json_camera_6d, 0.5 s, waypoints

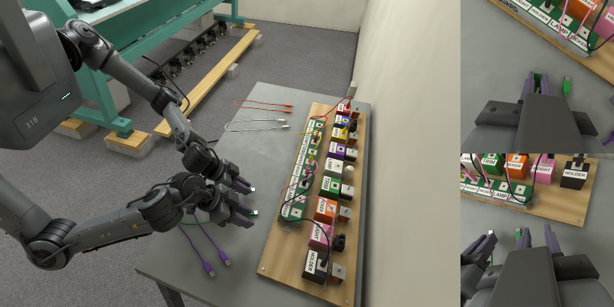R 47 178 745, 71 47 53, 7 69 -72, 30. L 52 114 882, 71 47 53, 8 69 -72, 15. Base. Camera 734, 0 -72 -69
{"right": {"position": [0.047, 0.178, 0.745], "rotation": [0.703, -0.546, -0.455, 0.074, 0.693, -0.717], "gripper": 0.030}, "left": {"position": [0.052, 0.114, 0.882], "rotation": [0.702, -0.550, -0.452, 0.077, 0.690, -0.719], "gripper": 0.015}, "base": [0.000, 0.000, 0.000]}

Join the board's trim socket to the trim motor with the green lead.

{"right": {"position": [0.050, 0.139, 0.797], "rotation": [0.703, -0.546, -0.456, 0.073, 0.693, -0.717], "gripper": 0.030}, "left": {"position": [0.047, 0.065, 0.922], "rotation": [0.703, -0.548, -0.453, 0.077, 0.692, -0.717], "gripper": 0.000}, "base": [0.000, 0.000, 0.000]}
